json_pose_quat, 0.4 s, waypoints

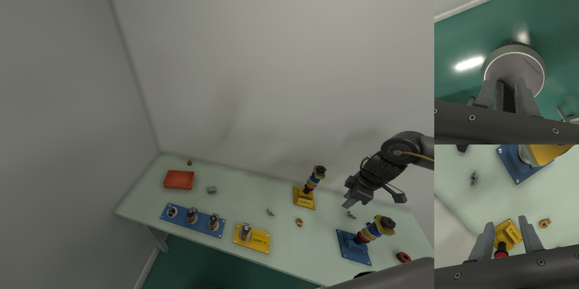R 344 -583 157, 0 0 -100, -66 76 0, 38. L 190 260 19, 0 0 -100, 50 -87 0, 30. Base. Camera 132 -17 749, 73 -15 -67, -21 -98 0
{"right": {"position": [0.344, -0.583, 0.157], "rotation": [0.001, -0.350, 0.937, 0.002], "gripper": 0.038}, "left": {"position": [0.190, 0.260, 0.019], "rotation": [0.000, -0.966, -0.259, 0.000], "gripper": 0.030}, "base": [0.000, 0.000, 0.000]}

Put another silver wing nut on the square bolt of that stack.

{"right": {"position": [0.334, -0.670, 0.091], "rotation": [-0.001, -0.312, 0.950, 0.002]}, "left": {"position": [0.190, 0.260, 0.018]}}
